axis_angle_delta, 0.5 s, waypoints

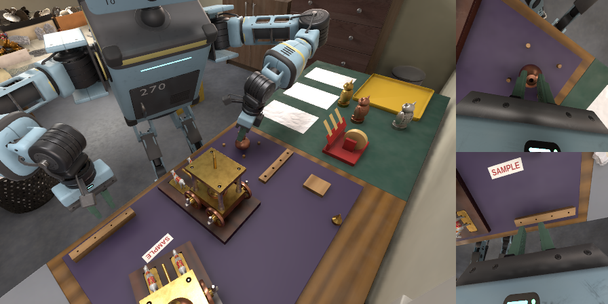R 474 -318 884, 0 2 -100, 31 -95 -2, 26. L 374 157 827, -21 -16 -96, -60 80 0, 22. Base. Camera 929 -213 1399, -62 35 -70, 52 86 -3

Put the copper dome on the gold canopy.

right position: 0.0 0.0 0.0
left position: 8.6 -9.9 14.6; rotation: 0.03 -0.04 1.00 5.8; gripper: 0.0
base: 0.0 0.0 0.0
